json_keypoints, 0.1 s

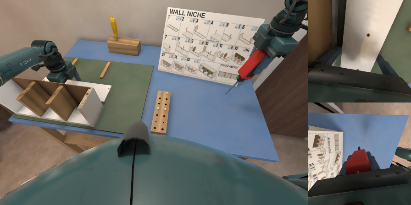R 461 -402 1007, 0 1 -100, -100 0 0, 42. L 593 339 828, 0 0 -100, 96 -27 0, 110. Base. Head -6 54. Camera 102 -8 1332, 59 -6 -81, -10 -99 0
{"right": {"points": [460.2, -403.3, 1127.5, 491.6, -402.1, 1007.6, 429.8, -402.1, 1007.4]}, "left": {"points": [593.4, 338.9, 948.5, 655.6, 321.8, 828.4, 530.7, 356.3, 828.6]}, "base": [0.0, 0.0, 0.000], "head": [-0.102, 0.942]}

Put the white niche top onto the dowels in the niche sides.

{"right": {"points": [459.9, -403.1, 1128.7, 486.3, -401.9, 1008.8, 434.5, -401.9, 1008.6]}, "left": {"points": [593.5, 338.8, 944.4, 655.9, 321.6, 824.4, 531.0, 356.2, 824.5]}, "base": [0.0, 0.1, 0.000], "head": [-0.101, 0.941]}
